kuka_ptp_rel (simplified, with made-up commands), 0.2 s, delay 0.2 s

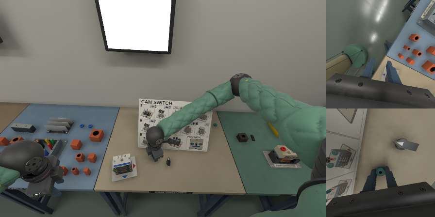R joints 68 49 -102 119 -118 73 2, 582 -180 896, 0 0 -100, -96 28 0, 25. L joints 98 53 -112 121 -95 74 -52, 648 222 1102, 0 0 -100, 87 -50 0, 33. Torso joints 874. Base. Camera 274 112 1681, 49 -54 -69, -70 -71 5

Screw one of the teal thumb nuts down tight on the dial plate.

R: PTP_REL {A1 0.87, A2 0.30, A3 0.40, A4 0.92, A5 0.95, A6 0.86, A7 -0.87}
R: GRIP(19.1)
